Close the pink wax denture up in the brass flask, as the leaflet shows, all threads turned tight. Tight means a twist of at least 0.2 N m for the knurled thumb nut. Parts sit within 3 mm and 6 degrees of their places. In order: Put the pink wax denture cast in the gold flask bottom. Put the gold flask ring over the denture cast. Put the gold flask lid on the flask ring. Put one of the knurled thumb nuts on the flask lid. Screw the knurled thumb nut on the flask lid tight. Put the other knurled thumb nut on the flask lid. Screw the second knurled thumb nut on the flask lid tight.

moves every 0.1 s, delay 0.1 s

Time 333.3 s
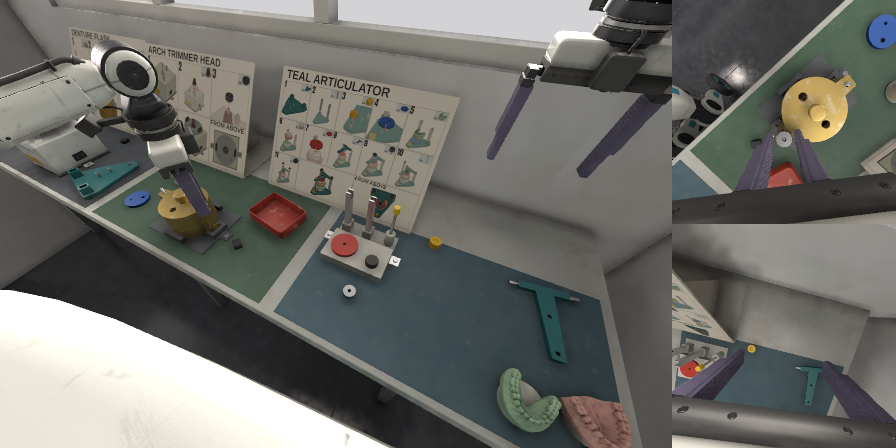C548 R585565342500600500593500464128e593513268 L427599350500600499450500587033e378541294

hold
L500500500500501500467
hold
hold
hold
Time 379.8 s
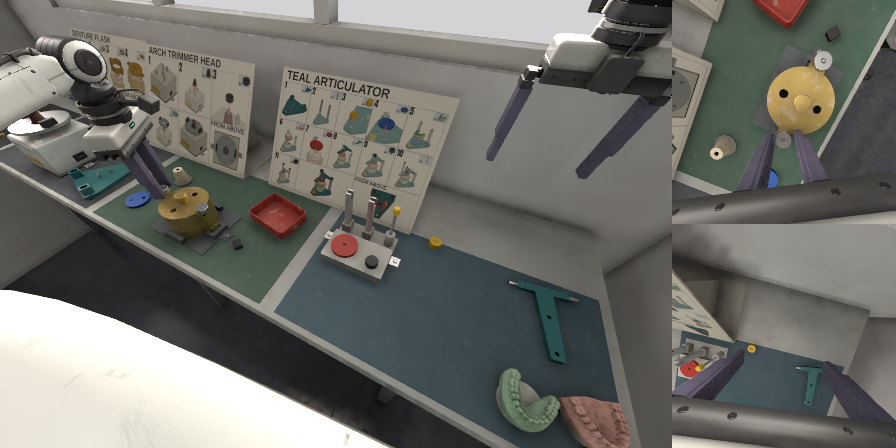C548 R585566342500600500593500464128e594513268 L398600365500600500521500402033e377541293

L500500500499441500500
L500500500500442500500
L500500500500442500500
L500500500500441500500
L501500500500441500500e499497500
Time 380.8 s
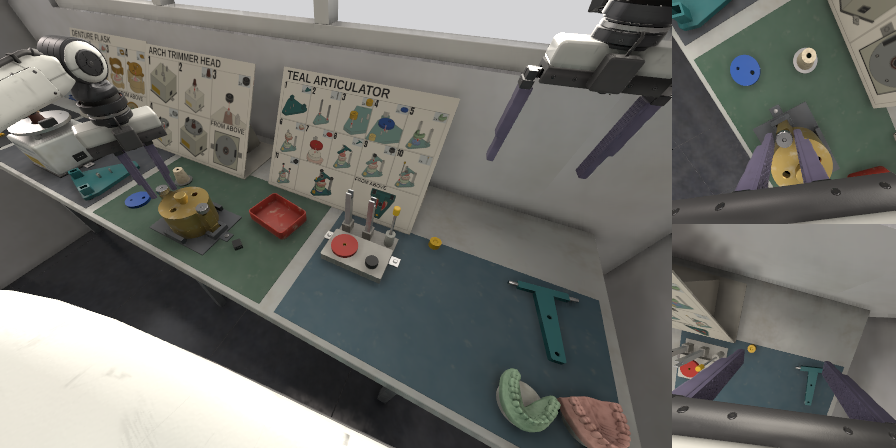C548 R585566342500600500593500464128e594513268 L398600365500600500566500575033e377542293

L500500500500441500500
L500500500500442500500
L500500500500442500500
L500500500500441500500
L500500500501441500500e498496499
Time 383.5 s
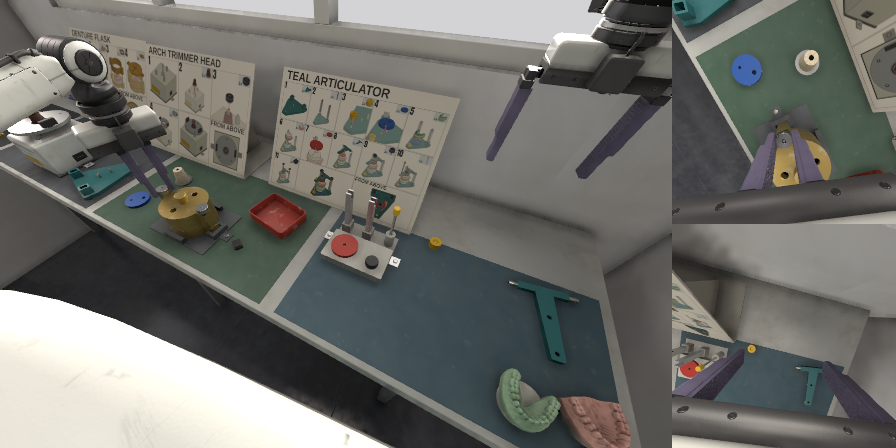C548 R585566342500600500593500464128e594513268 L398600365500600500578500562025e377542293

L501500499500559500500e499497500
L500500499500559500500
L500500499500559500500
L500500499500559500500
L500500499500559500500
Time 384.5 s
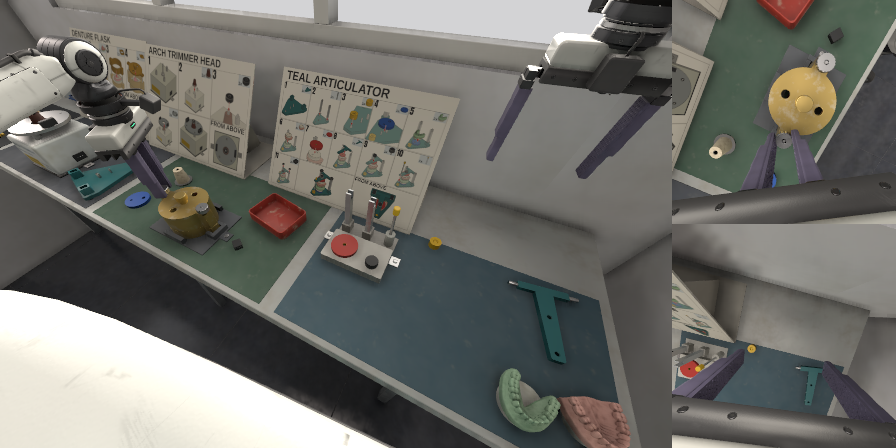C548 R585566342500600500593500464128e593513268 L398601365500600500502500400025e377542293

L499500500500559500500e498495499
L499500500500559500500
L499500500500558500500
L499500500500558500500
L500500500500559500500
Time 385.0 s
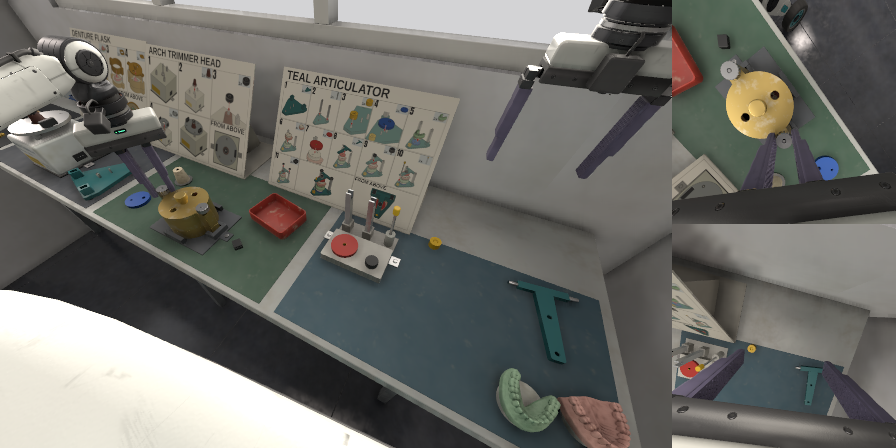C548 R585566342500600500593500464128e593513268 L398601365500600500411500454025e377541293

L500500500500550500500
L500500500500527500500
hold
hold
L500500500500500500510
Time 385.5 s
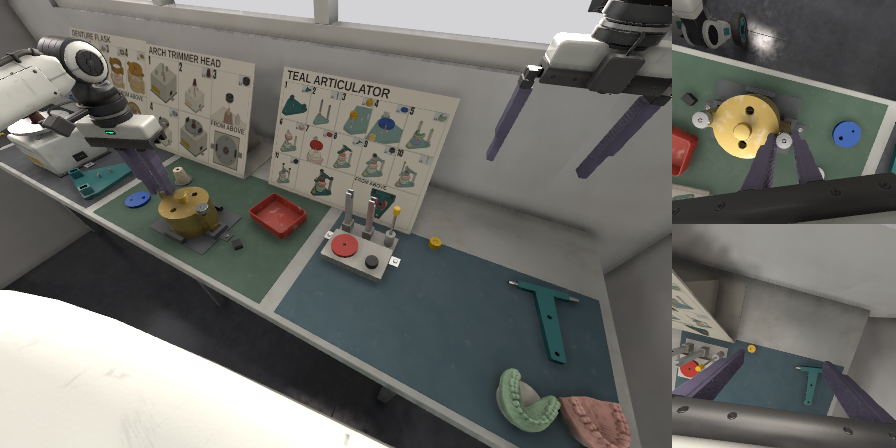C548 R585566342500600500593500464128e593513268 L398601365500600500400500509025e377541293

L500500500500500500508
hold
hold
L500500500500499500500
L500500500500481500500
L500500500500458500500
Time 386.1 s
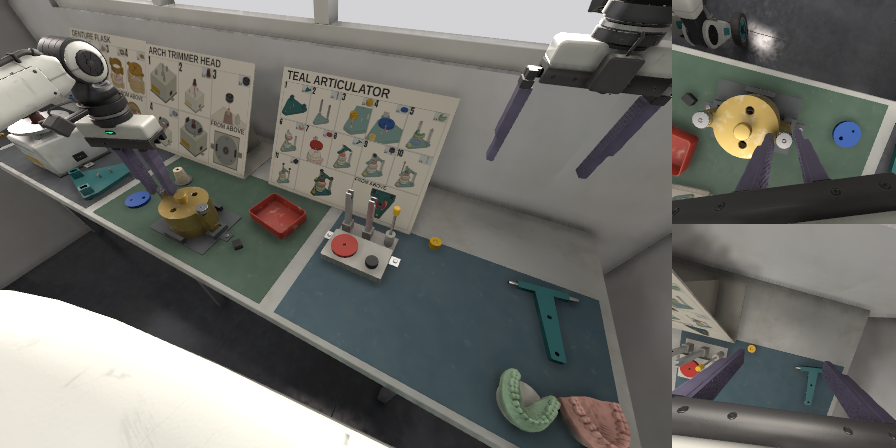C548 R585566342500600500593500464128e593513268 L398601365500600500400500509033e377541293

L500500500500445500500
L500500500500443500500
L500500500500443500500
L500500500500443500500
L500499500500442500500
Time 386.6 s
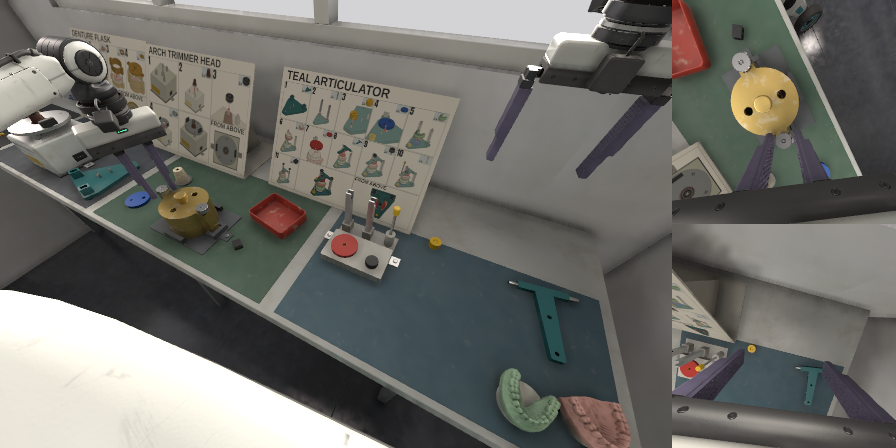C548 R585566342500600500593500464128e593513268 L398601365500600500435500424033e377542293

L500500500500442500500
L500500500500443500500
L500500500500443500500e500498502
L500500500499443500500
L500500500500443500500
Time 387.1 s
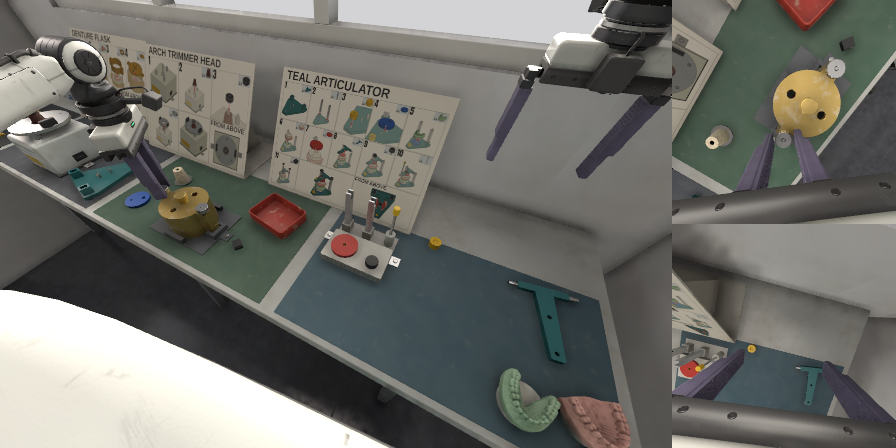C548 R585566342500600500593500464128e594513268 L398601365500600500537500407033e377542293

L500500500500443500500
L500500500500443500500
L500500500499442500500
L500500500500442500500
L500500500500443500500
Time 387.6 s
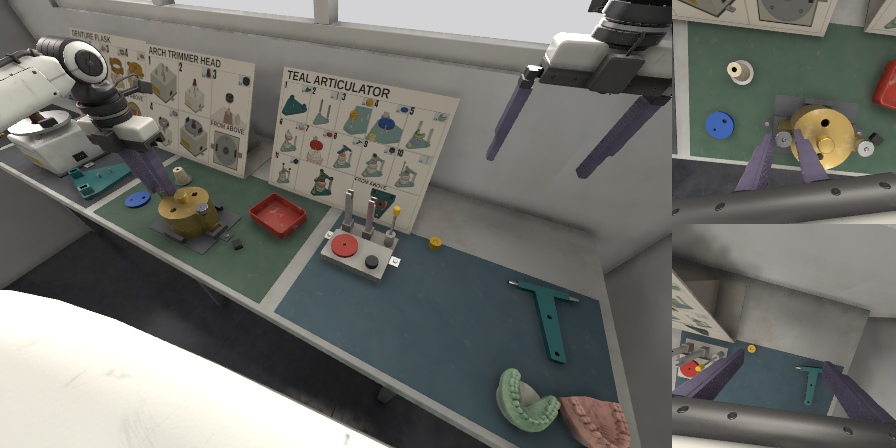C548 R585566342500600500593500464128e594513268 L398600365500600500599500489033e377542293

L500500500500443500500e499497500
L500500500500443500500
L500500500500443500500
L500500500500443500500
L500500500500444500500
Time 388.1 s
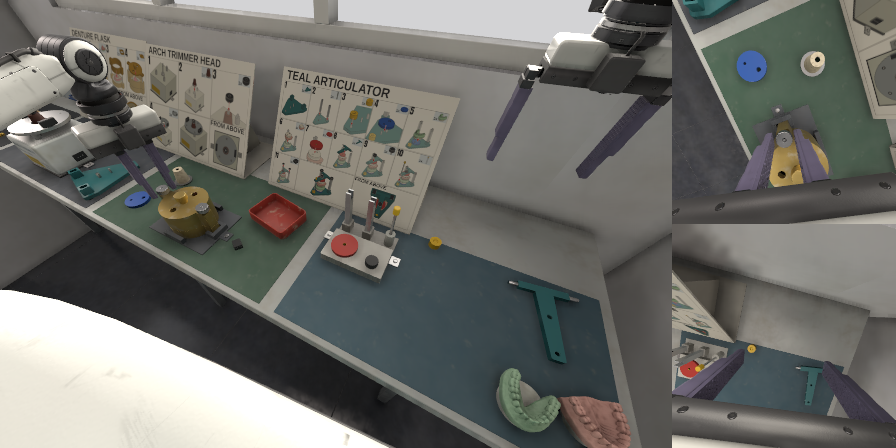C548 R585566342500600500593500464128e593513268 L398600365500600500557500582033e377541293

L500500500500462499500
L500500500500485499500
hold
hold
L500500500500500501467
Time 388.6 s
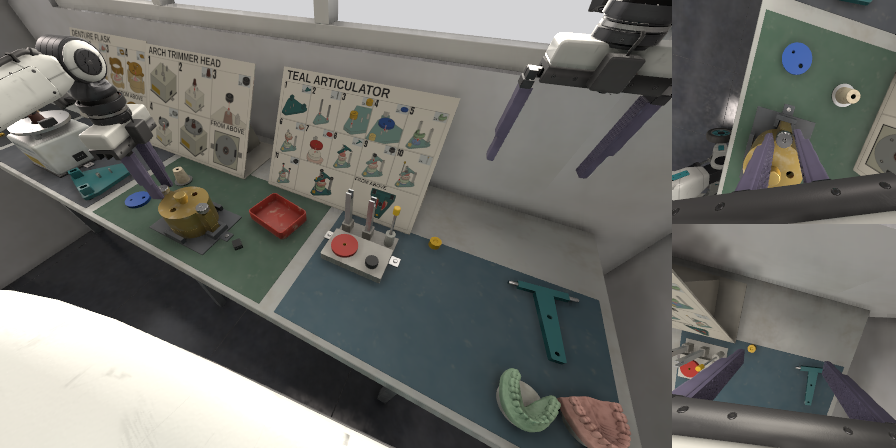C548 R585566342500600500593500464128e593513268 L398600365500600500504500600033e377542293

hold
hold
hold
hold
hold
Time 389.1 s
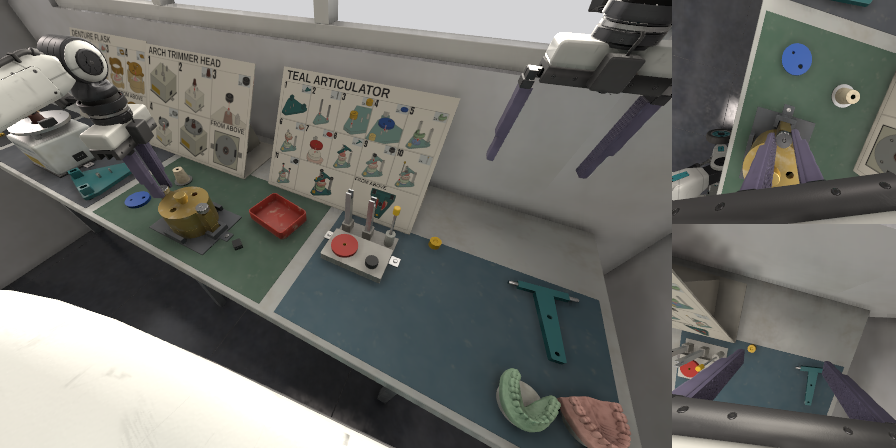C548 R585566342500600500593500464128e593513268 L398600365500600500504500600026e378542293

L501500500500508499500
L501500500500527499500
L500500500500543500500
L500500499500549500500
L500500499500550500500
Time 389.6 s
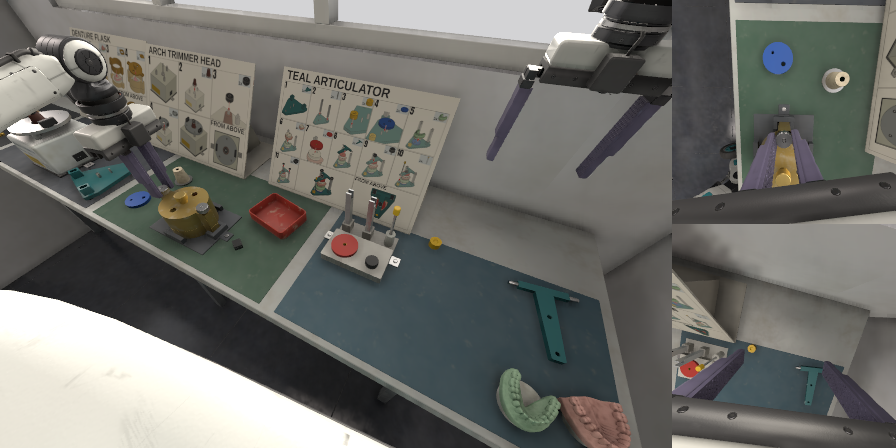C548 R585566342500600500593500464128e594513268 L398600365500600500540500592025e378542293

L500500499500550500500
L500500499500550500500
L500500499500550500500e499497500
L500500499500550500500
L500500499500550500500
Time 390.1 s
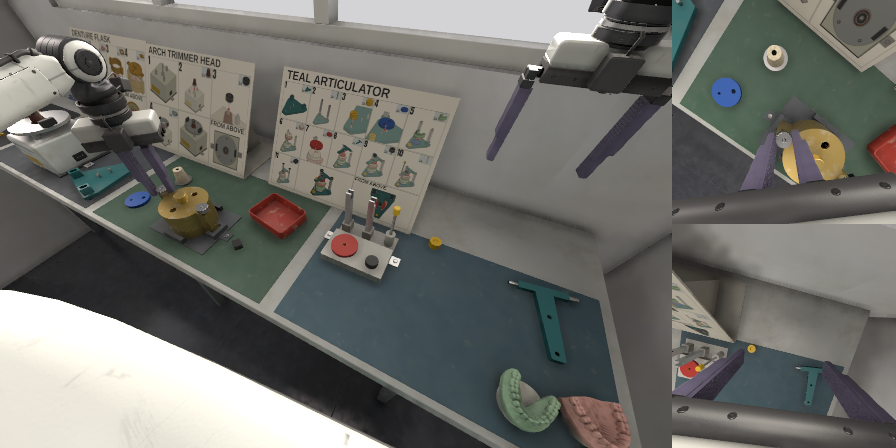C548 R585566342500600500593500464128e593513268 L398600365500600500597500522025e377542293

L500500499500550500500
L500500500500550500500
L500500500500549500500
L500500500500546500500
L500500500500543500500
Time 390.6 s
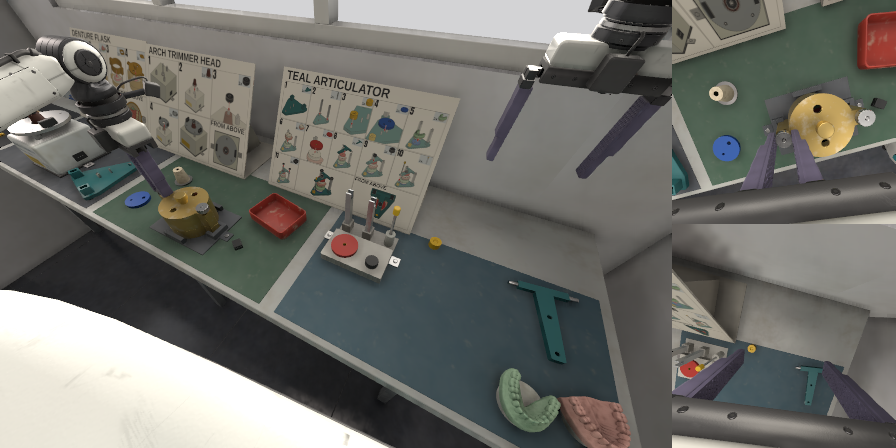C548 R585566342500600500593500464128e594513268 L398600365500600500576500435025e377542293

L500500500500542500500
L500500500500543500500
L500500499500543500500
L501500499500542500500
L501500499500542500500e498495499
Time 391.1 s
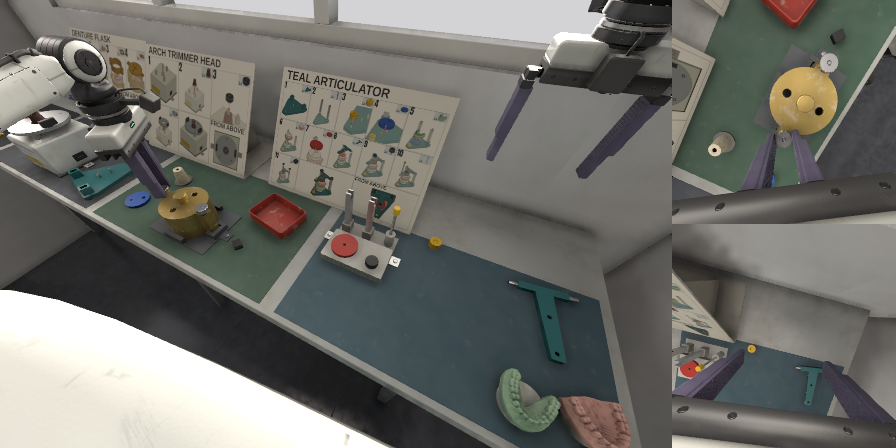C548 R585566342500600500593500464128e594513268 L398600365500600500508500400026e377542293

L500500499500542500500
L499500499500542500500
L499500499500542500500
L500500499500542500500
L500500499500543500500
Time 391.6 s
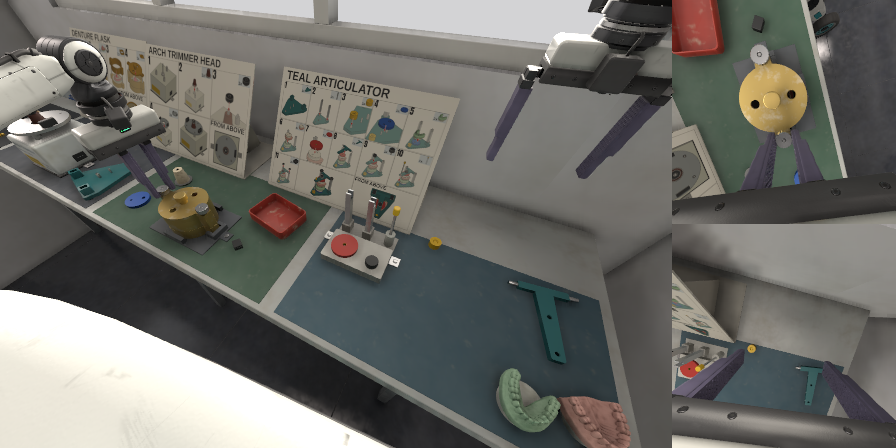C548 R585566342500600500593500464128e593513268 L398601365500600500436500423026e377541293

L499500500500542500500
L499500500500542500500
L500500500500543501500
L500500500500536501500
L500500500500519500500
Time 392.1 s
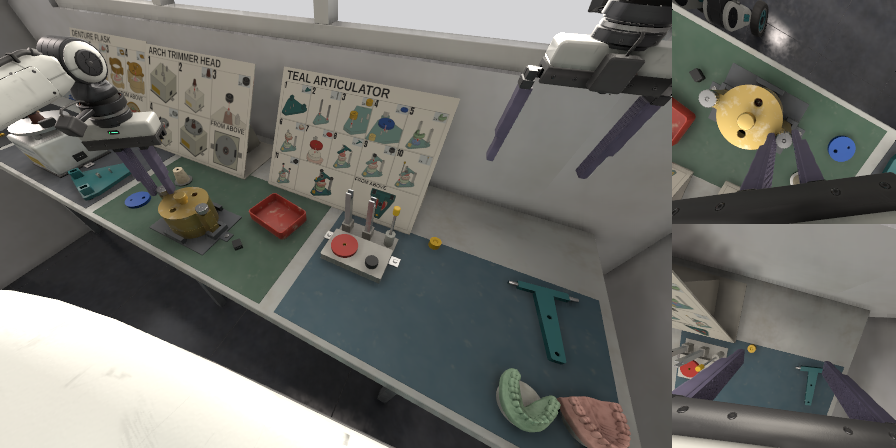C548 R585566342500600500593500464128e593513268 L398601365500600500400500491026e377541293

hold
hold
L500500500500501500517
hold
hold
